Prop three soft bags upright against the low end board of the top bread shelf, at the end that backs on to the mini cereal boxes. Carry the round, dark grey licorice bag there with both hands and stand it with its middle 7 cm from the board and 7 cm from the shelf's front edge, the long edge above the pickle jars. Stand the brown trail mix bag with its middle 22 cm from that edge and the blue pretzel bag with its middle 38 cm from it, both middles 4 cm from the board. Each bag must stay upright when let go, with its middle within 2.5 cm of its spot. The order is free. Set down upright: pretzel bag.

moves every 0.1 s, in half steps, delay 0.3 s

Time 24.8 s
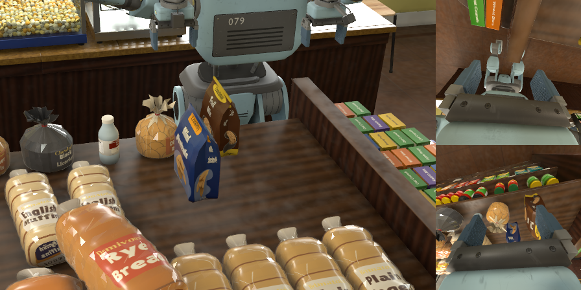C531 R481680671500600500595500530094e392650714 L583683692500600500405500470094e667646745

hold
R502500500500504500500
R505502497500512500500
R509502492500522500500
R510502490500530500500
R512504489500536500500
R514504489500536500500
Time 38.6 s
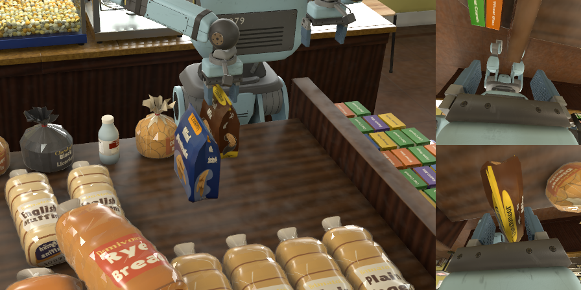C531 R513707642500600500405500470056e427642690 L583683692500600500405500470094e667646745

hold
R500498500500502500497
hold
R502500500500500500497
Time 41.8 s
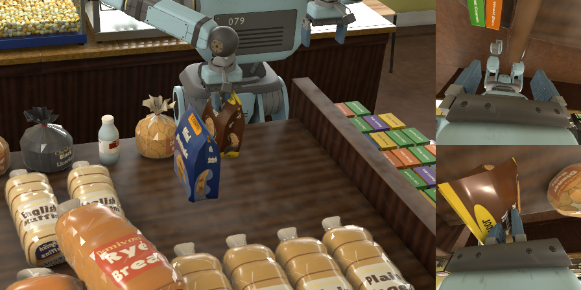C531 R513710641500600500404500471014e427644689 L583683692500600500405500470094e667646745

hold
R500500500500500500497
hold
hold
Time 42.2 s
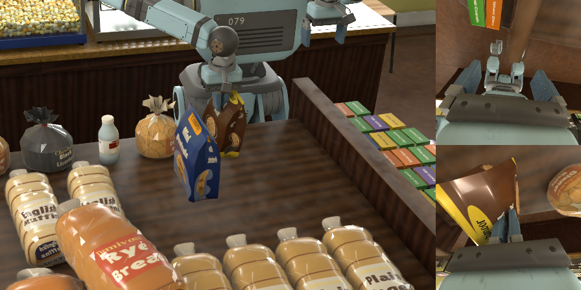C531 R513710641500600500404500471007e427644689 L583683692500600500405500470094e667646745

hold
hold
hold
hold
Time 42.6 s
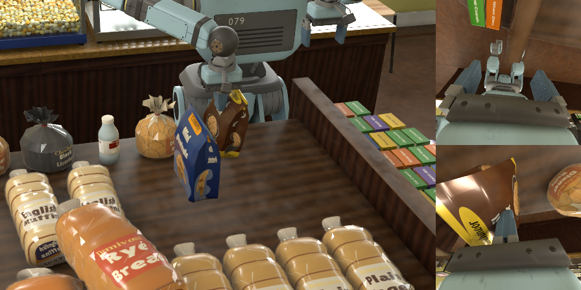C531 R513710641500600500404500471000e427644689 L583683692500600500405500470094e667646745

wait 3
R500482502
R500466502
R500460500
R500464500e502482508
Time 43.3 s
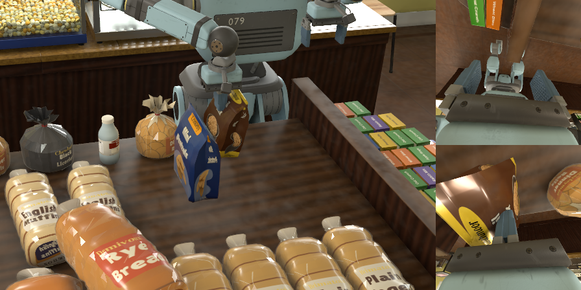C531 R513710641500600500404500471000e427644689 L583683692500600500405500470094e667646745

R502478500
hold
hold
hold
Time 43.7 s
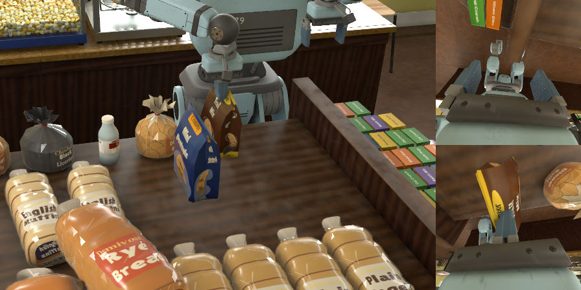C531 R513701641500600500404500471000e427641690 L583682692500600500405500470094e667646745

hold
hold
hold
hold
